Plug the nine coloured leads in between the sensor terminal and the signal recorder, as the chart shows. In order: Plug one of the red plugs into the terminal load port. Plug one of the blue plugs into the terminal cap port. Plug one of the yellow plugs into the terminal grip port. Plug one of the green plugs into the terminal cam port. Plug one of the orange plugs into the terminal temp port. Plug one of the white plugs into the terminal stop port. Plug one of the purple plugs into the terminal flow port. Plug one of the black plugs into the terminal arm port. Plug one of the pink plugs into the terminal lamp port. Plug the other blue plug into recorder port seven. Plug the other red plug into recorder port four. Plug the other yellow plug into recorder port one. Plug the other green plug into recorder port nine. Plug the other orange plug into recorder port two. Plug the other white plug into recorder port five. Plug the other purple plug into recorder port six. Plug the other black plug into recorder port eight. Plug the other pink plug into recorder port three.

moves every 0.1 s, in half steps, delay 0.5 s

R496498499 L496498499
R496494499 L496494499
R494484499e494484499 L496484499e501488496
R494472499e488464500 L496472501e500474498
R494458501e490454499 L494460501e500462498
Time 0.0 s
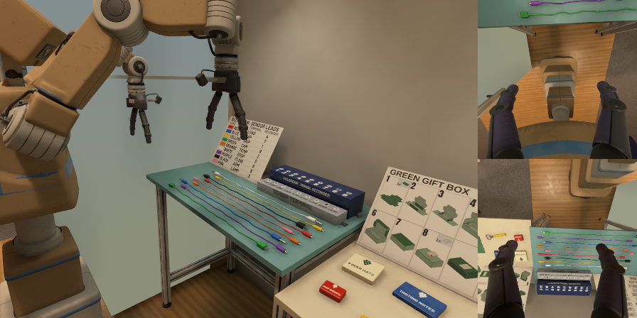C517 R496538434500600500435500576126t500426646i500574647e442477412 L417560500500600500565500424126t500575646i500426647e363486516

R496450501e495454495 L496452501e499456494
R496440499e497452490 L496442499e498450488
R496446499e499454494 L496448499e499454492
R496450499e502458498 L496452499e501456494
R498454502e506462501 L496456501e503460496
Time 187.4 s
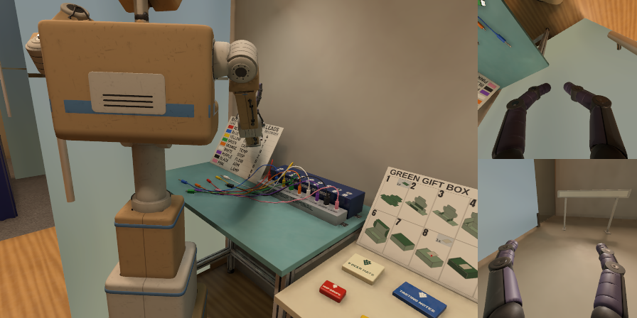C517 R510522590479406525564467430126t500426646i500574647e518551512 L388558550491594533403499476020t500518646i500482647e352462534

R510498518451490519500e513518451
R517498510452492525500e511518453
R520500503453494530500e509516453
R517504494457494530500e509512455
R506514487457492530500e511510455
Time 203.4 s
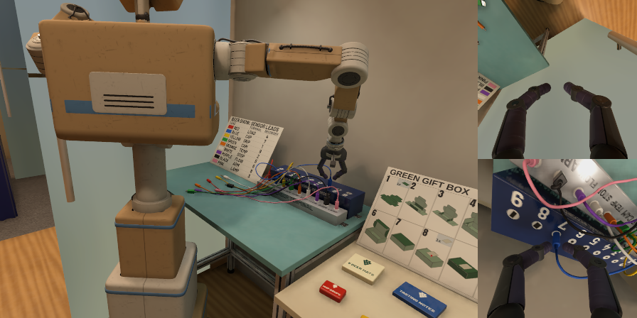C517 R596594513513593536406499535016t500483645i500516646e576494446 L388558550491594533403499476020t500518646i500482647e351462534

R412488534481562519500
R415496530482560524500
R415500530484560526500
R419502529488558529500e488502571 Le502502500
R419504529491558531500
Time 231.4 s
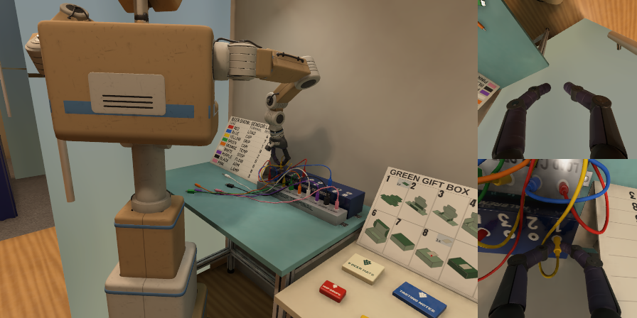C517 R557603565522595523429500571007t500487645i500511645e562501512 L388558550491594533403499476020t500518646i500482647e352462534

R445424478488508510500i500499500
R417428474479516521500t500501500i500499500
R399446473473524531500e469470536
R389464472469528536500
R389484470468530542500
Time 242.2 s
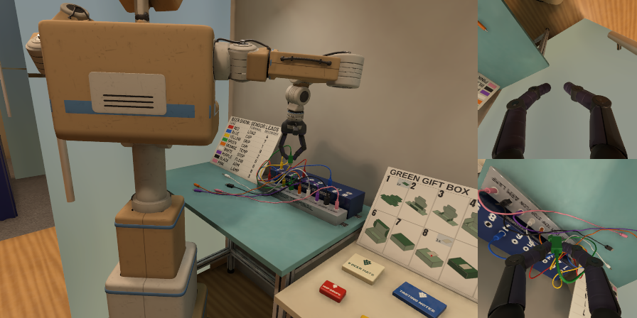C517 R562579511498599515400497503011t500485646i500512646e577500452 L388558550491594533403499476020t500518646i500482647e352462534

R611528472502496498500
R596552476
R578564479
R551562485
R528552490
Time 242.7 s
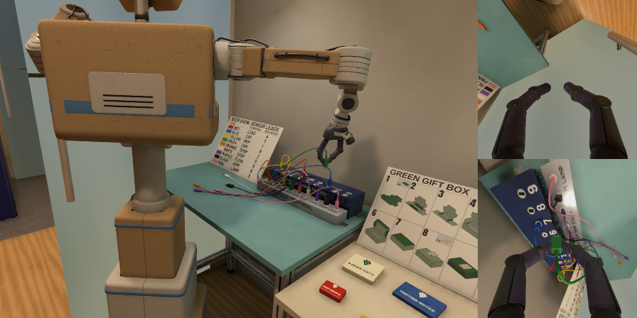C517 R595579504489596527406498466011t500485646i500512646e574496442 L388558550491594533403499476020t500518646i500482647e351462534

R511536495
R502520498
Rt500529484i500457468
R498498498t500527486i500459471
R498496498500500498500t500521490i500466479
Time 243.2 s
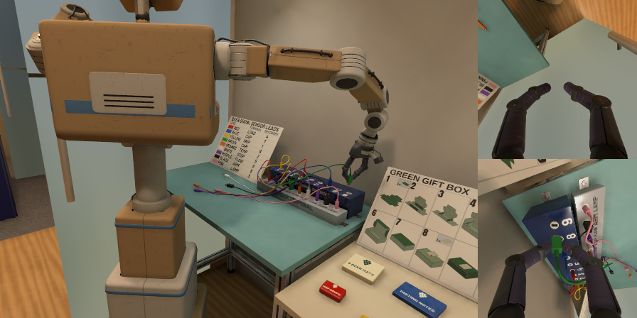C517 R613595499488596527406498466011t500485646i500512646e578498456 L388558550491594533403499476020t500518646i500482647e351462534

Rt500515494i500474486
Rt500513495i500477488
Rt500514495
hold
R496494497
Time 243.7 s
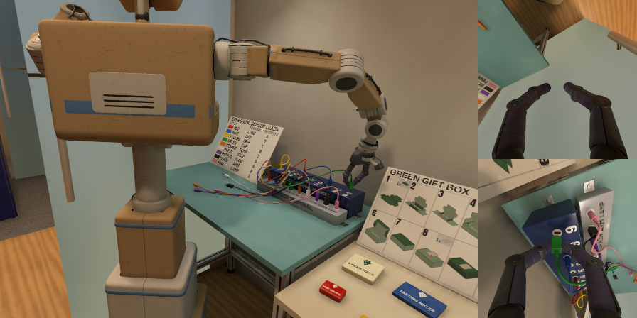C517 R613598499490596527406499466011t500484646i500512647e578499457 L388558550491594533403499476020t500518646i500482647e351462534

hold
hold
R496496497
hold
hold
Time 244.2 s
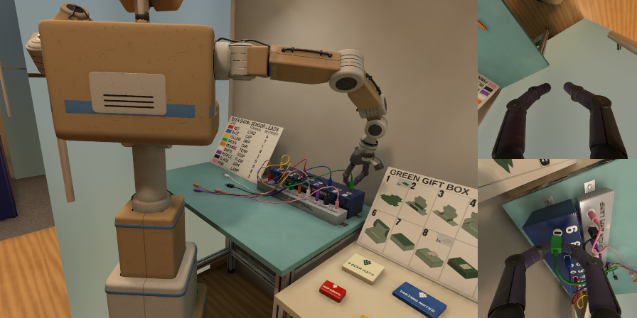C517 R613598499490596527406500466012t500483647i500512646e578499457 L388558550491594533403499476020t500518646i500482647e351462534

hold
R496498497498500498500
R494502497496502497500
R494504497
R494504497
R496504497
R498502498
R498502498
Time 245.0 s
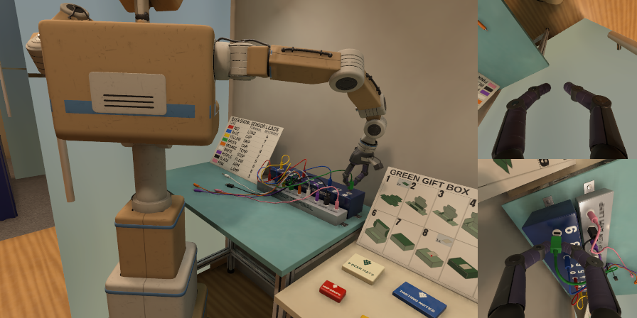C517 R613599499491596526406500467012t500483647i500512646e578499457 L388558550491594533403499476020t500518646i500482647e351462534

R496502497
hold
Rt500519492i500474485
Rt500522490i500470482
Rt500525488i500466479
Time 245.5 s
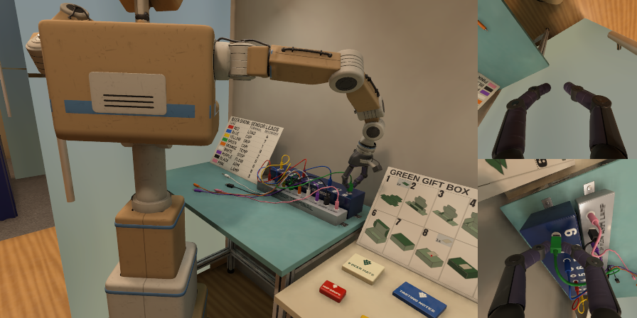C517 R613601499491596525406500467012t500483647i500511646e578499458 L388558550491594533403499476020t500518646i500482647e351462534

Rt500528486i500463475
Rt500530483i500460471
R496500497t500531482i500458469
R496504497t500531483
R499506496t500528486i500461474
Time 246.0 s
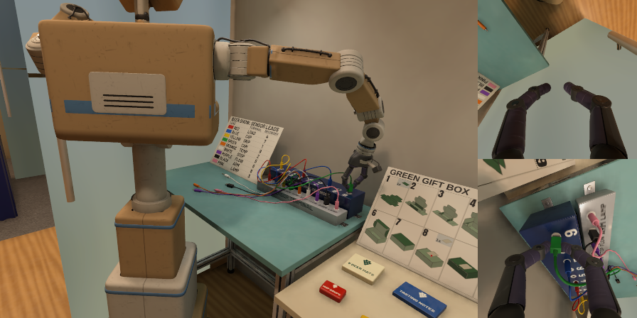C517 R613601499491596526406500467011t500483646i500511646e578499458 L388558550491594533403499476020t500518646i500482647e352462534

R499508496t500530483i500458469
R499508496
Rt500530484
R499506496
R496506497
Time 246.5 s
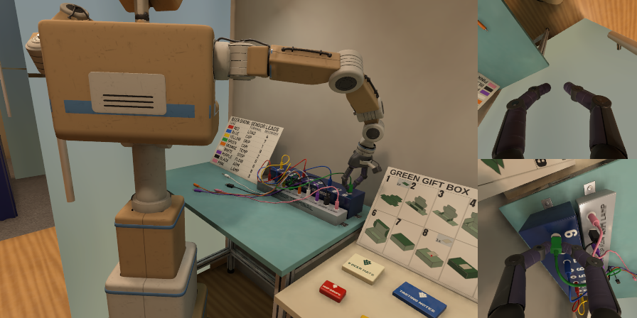C517 R613602499491596526406500467011t500484646i500511646e578499458 L388558550491594533403499476020t500518646i500482647e352462534

R496504497
R497506495
hold
R499506496
R499508496
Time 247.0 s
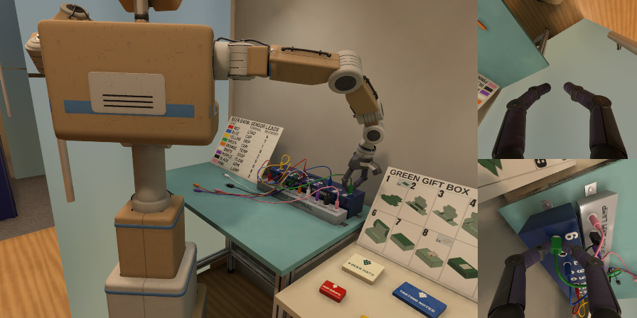C517 R613603499491596526406500467010t500484646i500511646e578500460 L388558550491594533403499476020t500518646i500482647e352462534

hold
Rt500531482i500459471
hold
hold
R497504495t500516493i500476489
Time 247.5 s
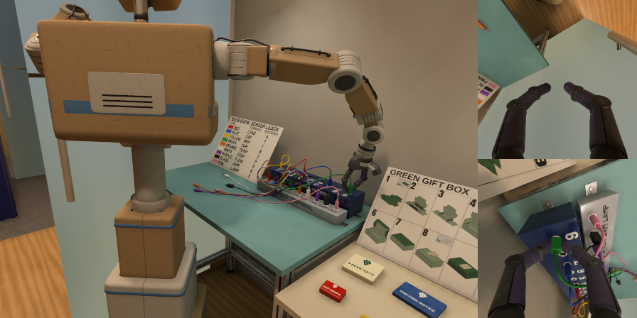C517 R613603499491596526406500467010t500484646i500511646e578500460 L388558550491594533403499476020t500518646i500482647e352462534

R497502495t500499500i500499500
R497500495t500498500i500501500
R497496495t500496500i500503500
R497480493
R497462492
R491442491t500501500i500502500
R479428495498504500500i500503500
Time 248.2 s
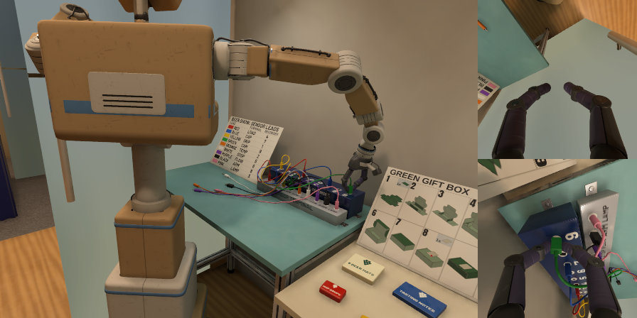C517 R613604499491596525406500467015t500482646i500514646e578500460 L388558550491594533403499476020t500518646i500482647e352462534

R442430510494524499500t500501500i500503500
R408440523490548499500
R394454531486560500500t500499501i500502501
R396466536484564502500
R402476536484564502500
